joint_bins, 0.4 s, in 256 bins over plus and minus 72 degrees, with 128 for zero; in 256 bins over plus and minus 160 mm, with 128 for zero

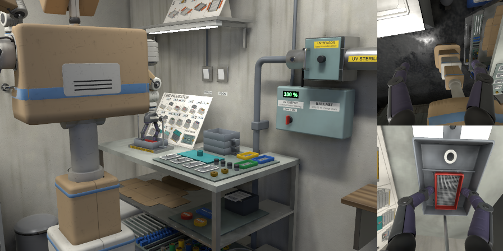R joints 87 11 126 63 55 10 89, 424 -510 43, 3 0 -100, -21 98 -1, 57, tips 0 -21 147, 0 53 147. L joints 142 1 -129 82 -60 55 -102, 430 124 398, 1 0 -100, -1 -100 0, 126, tips 0 75 146, 0 -74 147. Torso joints 636. Base. Camera -1223 432 458, 80 -58 -18, -59 -81 -1

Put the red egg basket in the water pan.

133 126 125 134 131 128 126 101 128 128 126 128 119 128 128 128 128 128 128 128 128 255 128 128 128 128 128 128 128 128 128 128
